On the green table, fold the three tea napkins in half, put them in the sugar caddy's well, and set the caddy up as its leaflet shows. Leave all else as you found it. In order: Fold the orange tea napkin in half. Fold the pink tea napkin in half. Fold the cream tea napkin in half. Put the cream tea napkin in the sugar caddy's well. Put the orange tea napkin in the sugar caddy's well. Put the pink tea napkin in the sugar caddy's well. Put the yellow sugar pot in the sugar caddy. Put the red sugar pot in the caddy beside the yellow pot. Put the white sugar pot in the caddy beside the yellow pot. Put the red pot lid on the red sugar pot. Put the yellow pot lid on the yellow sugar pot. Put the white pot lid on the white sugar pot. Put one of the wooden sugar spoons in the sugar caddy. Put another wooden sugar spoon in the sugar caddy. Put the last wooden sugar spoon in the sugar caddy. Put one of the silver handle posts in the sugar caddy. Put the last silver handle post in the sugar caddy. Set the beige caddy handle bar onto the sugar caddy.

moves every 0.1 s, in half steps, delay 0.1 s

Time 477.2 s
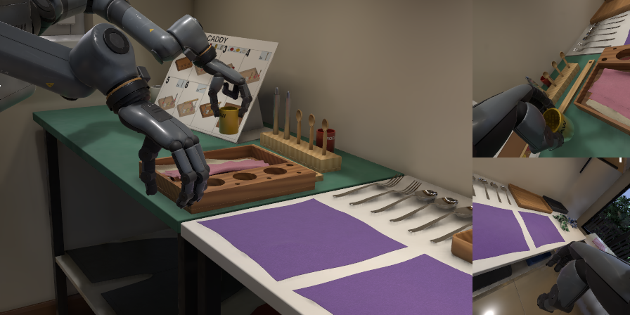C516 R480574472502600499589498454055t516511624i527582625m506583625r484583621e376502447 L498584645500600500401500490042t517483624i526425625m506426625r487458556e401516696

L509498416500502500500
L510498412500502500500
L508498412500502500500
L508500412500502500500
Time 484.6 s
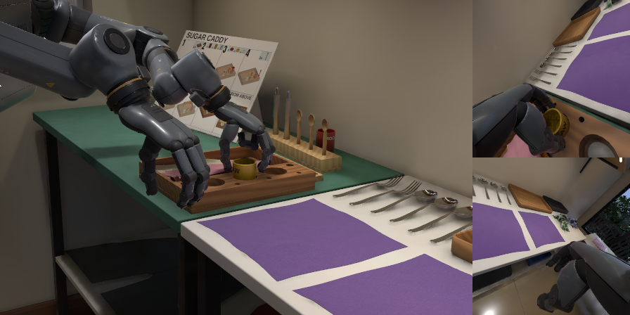C516 R480574472502600499589498454055t516511624i527582625m506583625r484583621e376502447 L506597570499600500400499495055t517489623i527418625m506418625r487460563e446546654

Li500499500m500499500
L500488500t500502500i500498500m500498500r500500502
L500472500t500501500m500499500
L500456502t500502500i500498500m500498500
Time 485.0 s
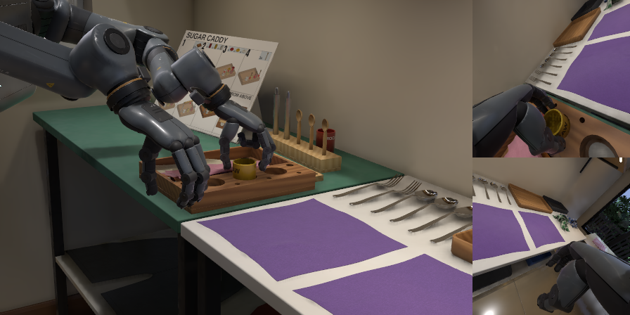C516 R480574472502600499589498454055t516511624i527582625m506583625r484583621e376502447 L506595570500600499400500495058t517490624i527417625m506416625r487460566e446546654

L502444509m500499500
L509442520
L513448531502498500500
L515450539
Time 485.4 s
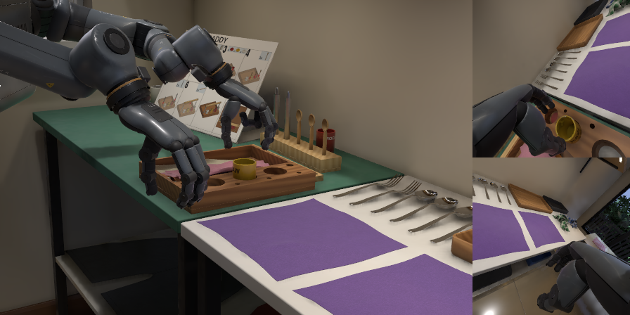C516 R480574472502600499589498454055t516511624i527582625m506583625r484583621e376502447 L507584573500600500400500495060t517491624i527415625m506415625r487460567e446542656

L517454540500498500500e496470522
L513466531
L509476520
hold
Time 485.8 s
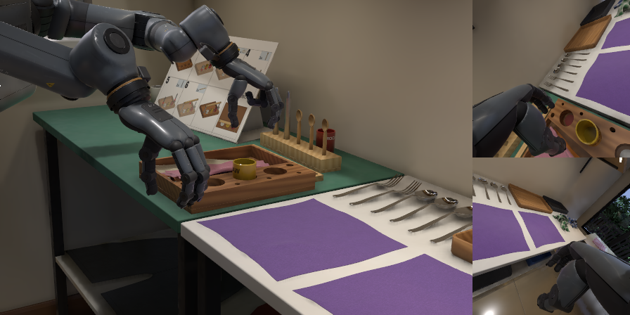C516 R480574473502600499589498454055t516511624i527582625m506583625r484583621e376502447 L511575581500600500400500494060t517492624i527415625m506415625r487460567e445536661

L502496502
hold
hold
L506498509500498500500
L517494519500494500500t500499500
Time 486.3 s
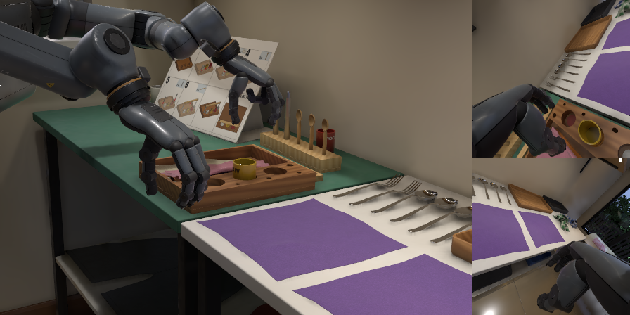C516 R480574472502600499589498454055t516511624i527582625m506583625r484583621e376502447 L511574581499600500400499494060t517492624i527415625m506415625r487460567e445536661

L530488536500492500500
L542482548500490500500m500501500
L550480558500488500500i500501500
L554478563500486498500t500499500
